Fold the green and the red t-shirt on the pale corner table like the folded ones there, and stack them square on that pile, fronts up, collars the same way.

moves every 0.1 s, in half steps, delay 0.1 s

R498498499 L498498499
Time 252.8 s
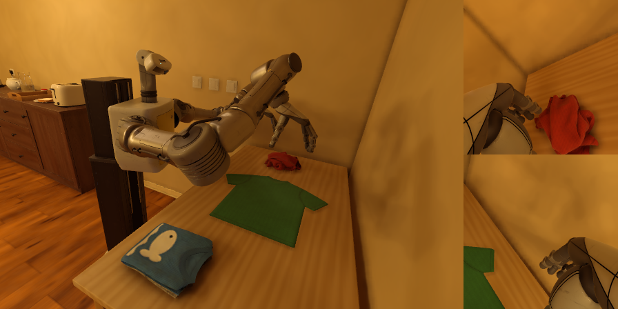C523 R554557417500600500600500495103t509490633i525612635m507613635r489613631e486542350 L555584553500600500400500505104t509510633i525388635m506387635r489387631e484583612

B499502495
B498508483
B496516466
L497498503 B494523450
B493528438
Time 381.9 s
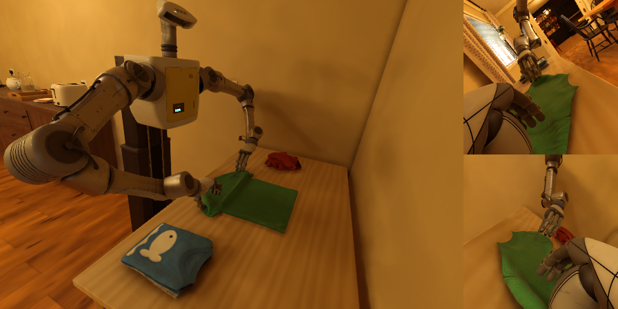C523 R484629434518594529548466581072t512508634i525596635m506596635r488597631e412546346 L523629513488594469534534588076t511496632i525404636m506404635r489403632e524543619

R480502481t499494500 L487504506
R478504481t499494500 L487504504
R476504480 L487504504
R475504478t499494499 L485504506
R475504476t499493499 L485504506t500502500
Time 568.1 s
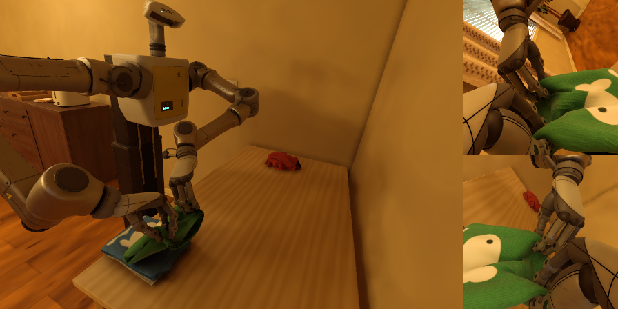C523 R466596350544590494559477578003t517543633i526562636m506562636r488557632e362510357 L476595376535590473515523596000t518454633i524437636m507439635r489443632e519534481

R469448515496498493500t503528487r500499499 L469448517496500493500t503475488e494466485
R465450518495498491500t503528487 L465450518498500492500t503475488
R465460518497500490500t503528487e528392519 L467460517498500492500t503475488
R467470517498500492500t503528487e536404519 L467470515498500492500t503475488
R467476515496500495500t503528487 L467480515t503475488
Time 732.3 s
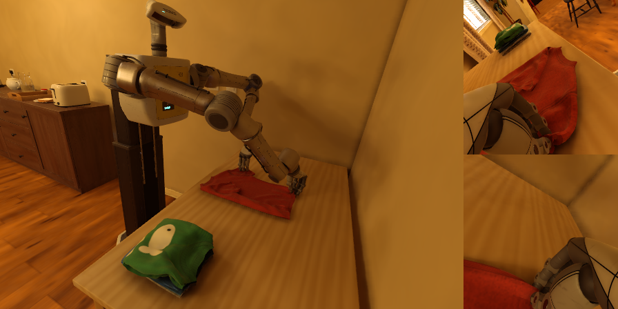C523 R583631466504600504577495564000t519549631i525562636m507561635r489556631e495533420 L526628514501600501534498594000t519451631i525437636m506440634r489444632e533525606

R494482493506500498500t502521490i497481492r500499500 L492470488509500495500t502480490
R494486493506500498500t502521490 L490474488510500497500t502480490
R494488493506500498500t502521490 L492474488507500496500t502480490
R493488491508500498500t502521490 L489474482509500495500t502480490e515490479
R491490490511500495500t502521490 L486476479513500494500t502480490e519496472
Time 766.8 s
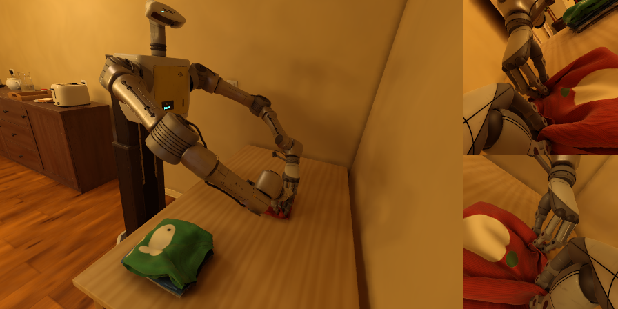C523 R559632427511599511569485571000t518544633i522560636m506560635r489554632e466544377 L572631455497599483514517598003t518455632i525437635m506434635r489440631e544551560

Rt503527487 Lt502478490
Rt503527487i496481492m500491496r500499500 Lt502478490
Rt503527487 Lt502477490
Rt503527487 Lt502477490
R496496501499500498500t503527487 L496498501499500498500t502477490m500511496
R496490501499500496500t503527487 L494492502497500497500t502477489
R494484502496498495500t503527487 L494484502496500493500t502477489r500501500
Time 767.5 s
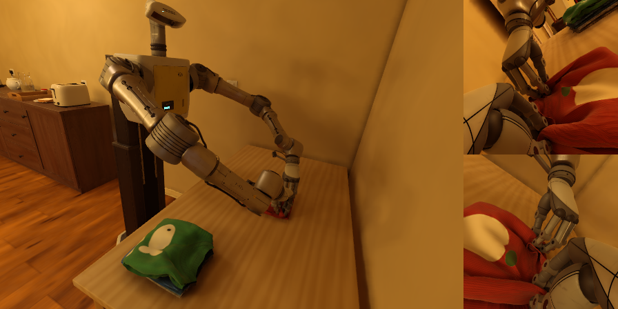C523 R559631426512599510569484570000t518545633i526559636m506560635r489553632e465544376 L572631455498599483514517598003t518455632i526437635m507434636r489440632e544550561

R494476502496498493500t503527487 L494480502496500493500t502477489
R494474502496500493500t503527487 L496474501497500490500t502477489
R495476504496500493500t503527487 L494474502496500493500t502477489
R496478501496500493500t503527487 L494476500496500493500t502477489r500501500e504484507
R496480501498500492500t503527487 L494480502496500495500t502477489
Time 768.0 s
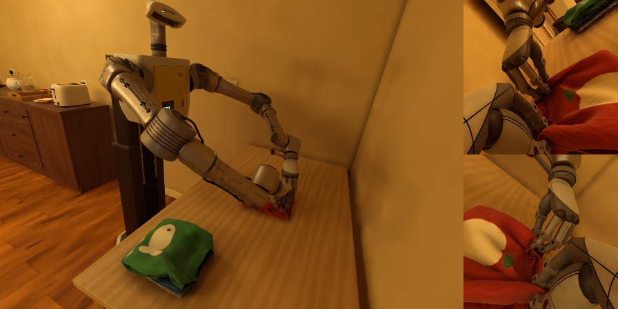C523 R558626427518598507568483571000t518545633i526559636m507560635r489553632e464540373 L572626455504598480515519597003t518455632i526437635m507434636r489441632e545546565

R496486501t503527487 Lt502477489
Rt503527487 L496494501499500498500t502477489
R500496500t503527487 Lt502477489
Rt503527487 Lt502477489
Rt503527487 Lt502477489
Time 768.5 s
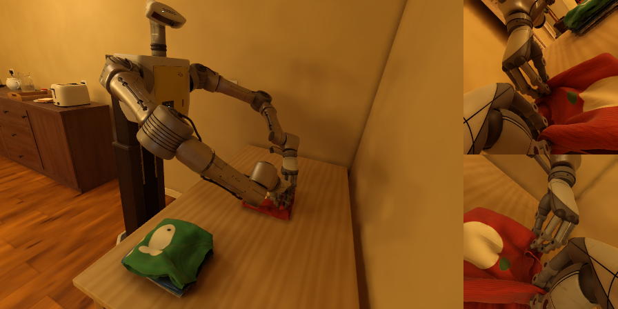C523 R558624427520598506567481572000t518545633i526559636m507560635r489553632e463539372 L572624455506598479516520597003t518455632i526437635m507434636r489441632e545545565

Rt503527487 Lt502477489
Rt503527487 Lt502477489
Rt503527487 L498500501t502477489
R500500500t503527487 Lt502477489
Rt503527487 Lt502477489
R498498501t503527487 Lt502477489
Rt503527487 Lt502477489
R498500501t503527487 L496500501t502477489
R500510500501500504500t503527487 L498510501501500504500t502477489
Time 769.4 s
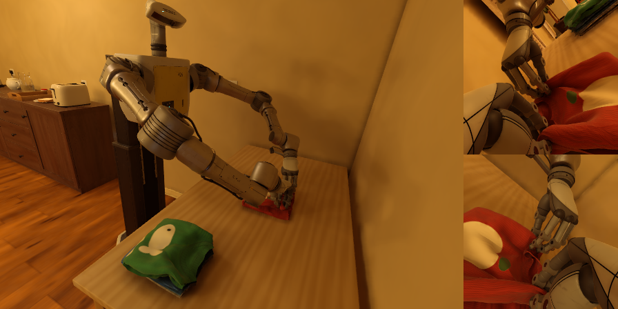C523 R558624427520598507567481572000t518545633i526559636m507560635r489553632e463539373 L572624455506598479516520597003t518455632i526437635m507434636r489441632e545545565

R500518500502500508500t503527487 L499520498504500507500t502477489
R502520499505500509500t503527487 L501524498505500509500t502477489
R502518499505500509500t503527487 L501520498505500509500t502477489
R499512498505500509500t503527487 L500514500504500507500t502477489
R498508499502500508500t503526488i495482492 L498510499504500507500t502477489
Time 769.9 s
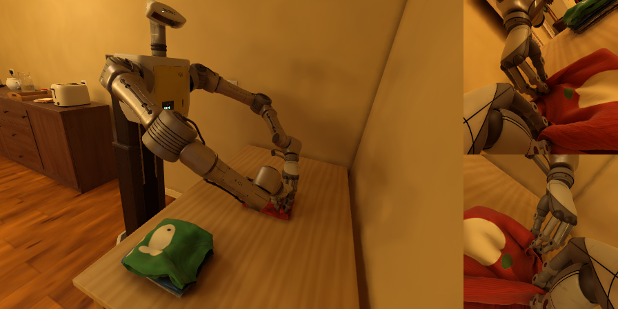C523 R559629426514599510568484571000t518545633i526558636m507560635r489553632e466542376 L572630455500598482514518597003t518455632i526437635m507434636r489441632e544549561

Rt501517493i496489495m500495498r500503500 Lt502477489
R497500497499498502500t500503499i498497498m500499499r500507500 Lt502477489
R494498493t499492501i500506499m500505500r500512500 L496502501t502477489
R491498490499498502500t499494501i500502499m500502500r500506500 Lt502477489
R489498489t498491502i500505500m500505501r500506500 L496504501t502477489
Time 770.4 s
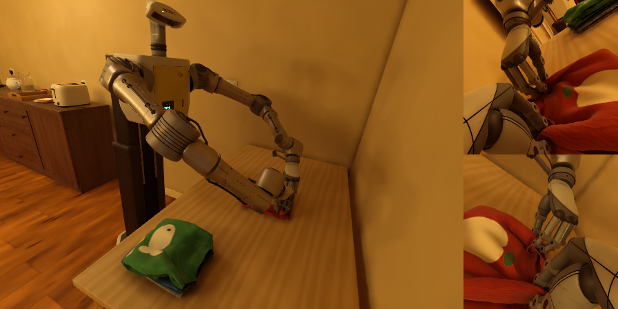C523 R558630425510599510568486572004t517541634i525561635m507562635r489562631e466542376 L572631455497599483514517598003t518455632i526437635m507434636r489441632e544550560

R490498488498498501500t499496501m500502501r500502500 Lt502477489
R489498491496498501500t499495500i500505500m500505500r500506500 Lt502477489
R491498490t500499500i500501500m500501500r500502500 Lt502477489
R494498493499498502500t499496500i500503500m500504500r500504500 Lt502477489
R495500495t499494500i500506500m500506500r500506500 L496504501t502477489
